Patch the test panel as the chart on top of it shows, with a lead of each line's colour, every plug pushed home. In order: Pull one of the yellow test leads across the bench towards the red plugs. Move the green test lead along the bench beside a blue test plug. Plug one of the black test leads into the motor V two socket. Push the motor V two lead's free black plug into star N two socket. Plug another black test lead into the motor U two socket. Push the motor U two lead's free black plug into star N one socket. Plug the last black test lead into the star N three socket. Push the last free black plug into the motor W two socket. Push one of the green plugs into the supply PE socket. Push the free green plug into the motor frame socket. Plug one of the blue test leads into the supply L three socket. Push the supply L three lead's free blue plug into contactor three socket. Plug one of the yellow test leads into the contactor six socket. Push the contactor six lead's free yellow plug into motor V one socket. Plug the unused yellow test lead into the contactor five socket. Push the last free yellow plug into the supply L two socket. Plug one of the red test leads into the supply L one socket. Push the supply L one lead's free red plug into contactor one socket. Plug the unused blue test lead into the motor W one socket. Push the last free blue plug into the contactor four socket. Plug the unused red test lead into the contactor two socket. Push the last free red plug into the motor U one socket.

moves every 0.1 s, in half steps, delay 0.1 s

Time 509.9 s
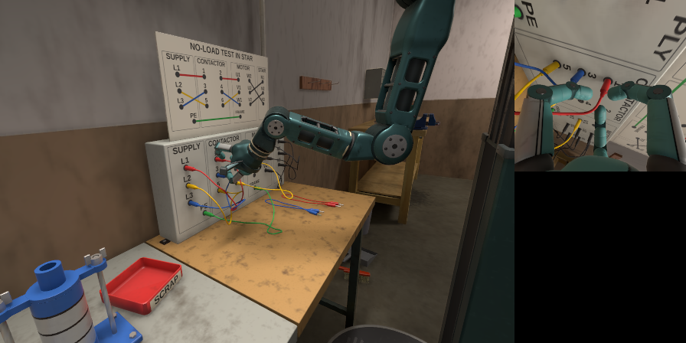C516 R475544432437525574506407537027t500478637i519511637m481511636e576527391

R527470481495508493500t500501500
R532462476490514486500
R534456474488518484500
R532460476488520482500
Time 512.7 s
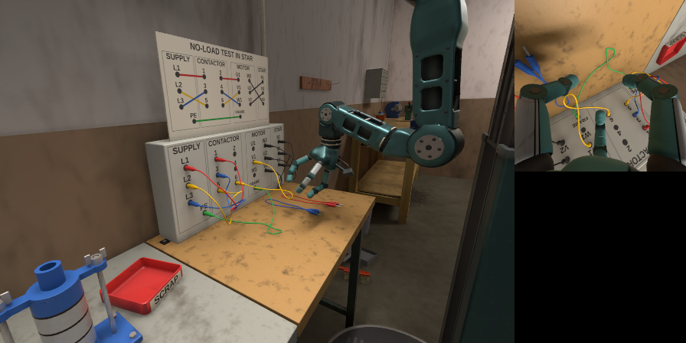C516 R534567429440580491424440473076t500454653i541523652m460523653e597527381

R540552516502450458500
R536554515498454457500
R526548514498462467500
R515538510502472482500
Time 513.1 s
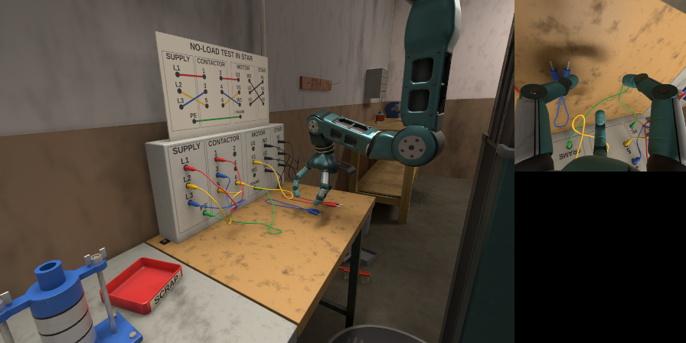C516 R544580432475594475427465442076t500454653i541523652m460523653e590528389

R507522505503484492500
R502508500502494498500
hold
hold
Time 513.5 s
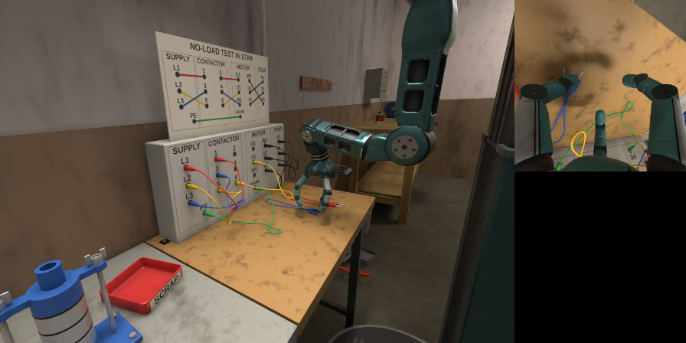C516 R545584433482595474431469434076t500454653i541523652m460523653e590528389

hold
R498510502
R498522502
R498526500
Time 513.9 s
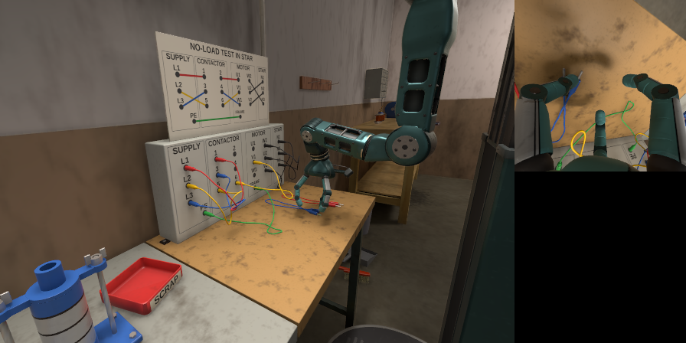C516 R545585433482595475431469434076t500454653i541523652m460523653e590528389

R500524500
R500520500
R498514500
R495506495
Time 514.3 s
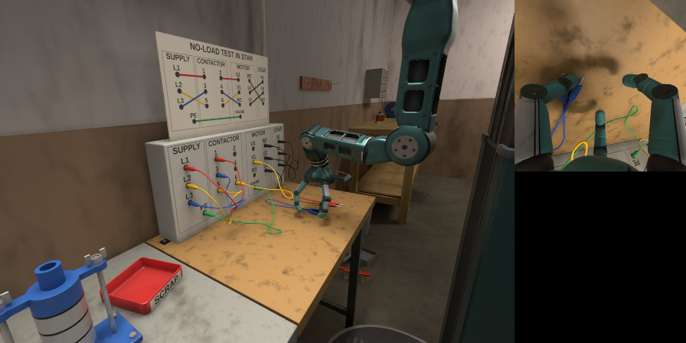C516 R545589433482595474431469434076t500454653i541523652m460523653e590528389

R489504488
R484504482
R480504481
R480504495
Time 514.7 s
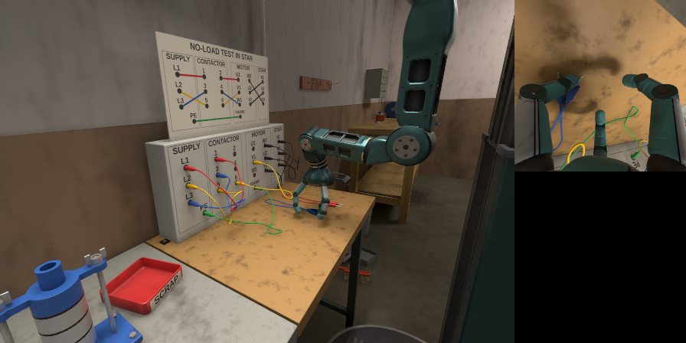C516 R543590431482595476431470434076t500454652i541523652m460523653e590528389

R484504512
R486504526
R486502530
R485502520t500497500
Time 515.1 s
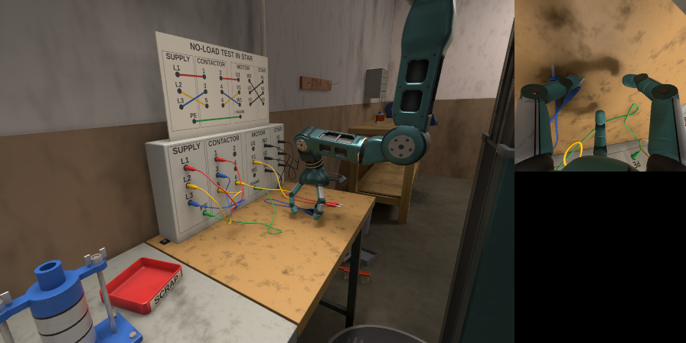C516 R540590433482595475431470434075t500456652i541523652m460523653e587528392

R485502504t500496500
R486502488
R481502475t500497501
R481504465t500498501
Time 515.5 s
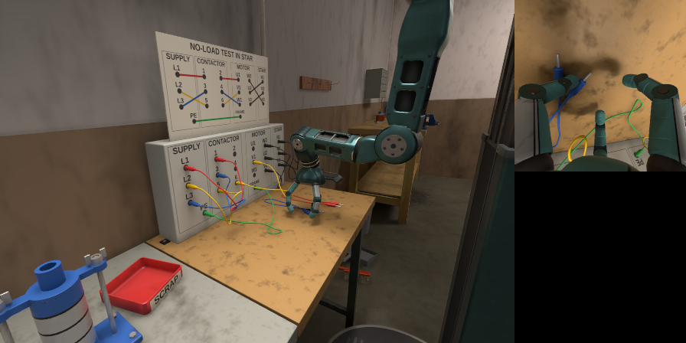C516 R538590435482595475431470434077t500453652i541523652m460523653e585528394

R479504459t500499501
R484504455
R486504456t500501501
R491506464
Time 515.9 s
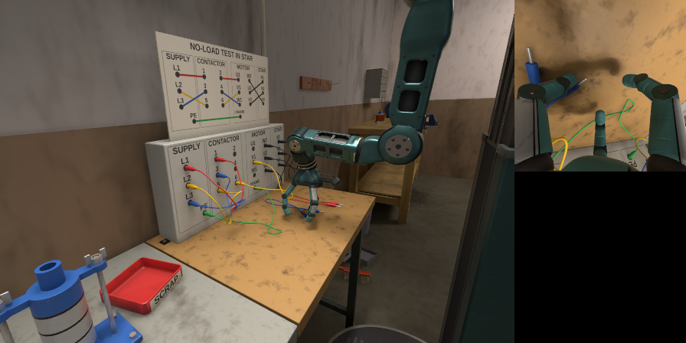C516 R534590428482596476431471434078t500451653i541523652m460523653e586528392

R493504477t500502500
R497494490
R500480498
R500462502
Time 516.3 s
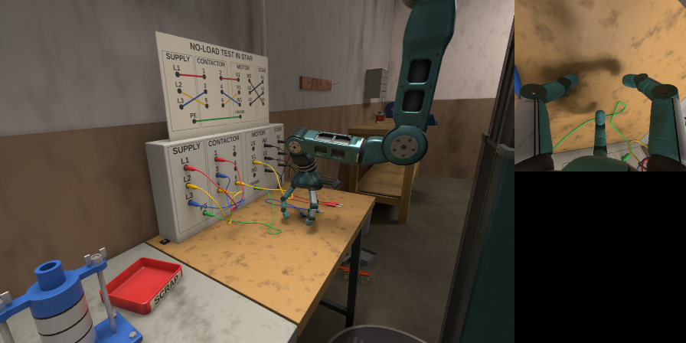C516 R533589423483595476431470434077t500453653i541523652m460523653e587528391

R500454500
R500468500
hold
hold
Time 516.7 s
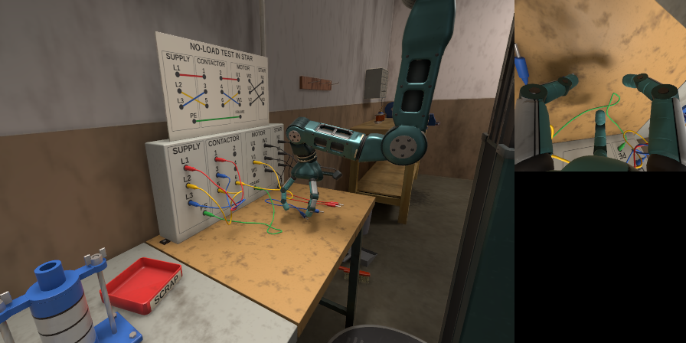C516 R533582423482595475431469434077t500453653i541523652m460523653e587528391

hold
hold
R500498500
R501498504
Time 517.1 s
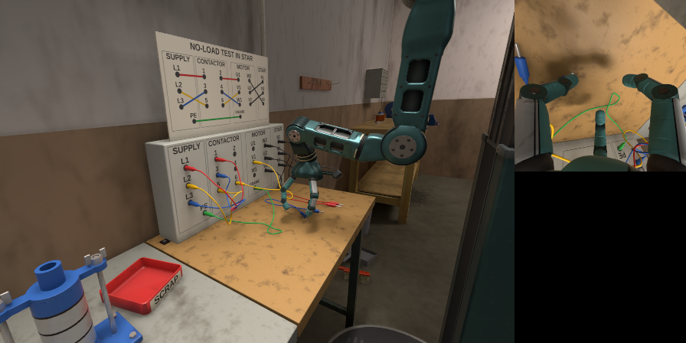C516 R533582423482595475431469434077t500453653i541523652m460523653e587528391

R505500519
R511504538
R517510551
R519516553
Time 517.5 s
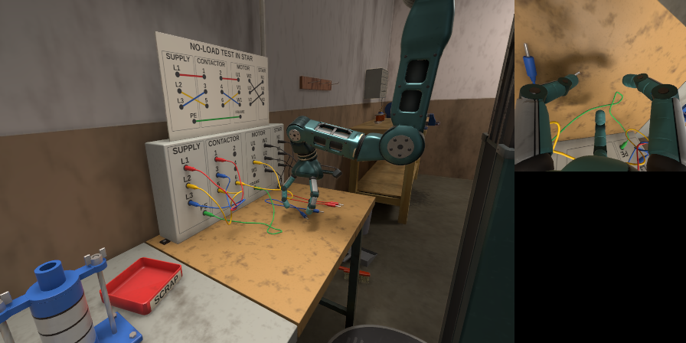C516 R534582427482595475431469434077t500453653i541523652m460523653e586528392

R515520538
R509524521
R505526507
R502524502
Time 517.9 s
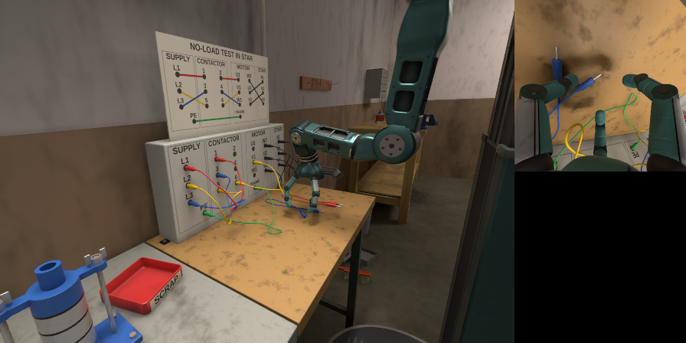C516 R537586435482595474431469434076t500453653i541523652m460523653e584528394

R503516505
R509508511
R514502516
R518500519
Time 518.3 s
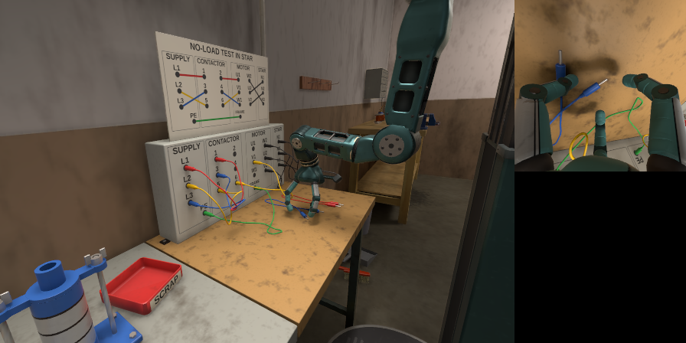C516 R538589436482595475431469434076t500453653i541523652m460523653e584528394

R517500521
R516498518
R507490509
R500480498
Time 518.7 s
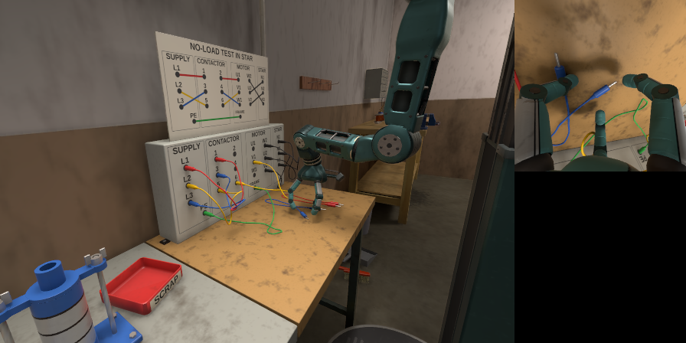C516 R542589440482595474431469434076t500454653i541523652m460523653e584528395

R491466491
R489458490
R491470495
R496488497
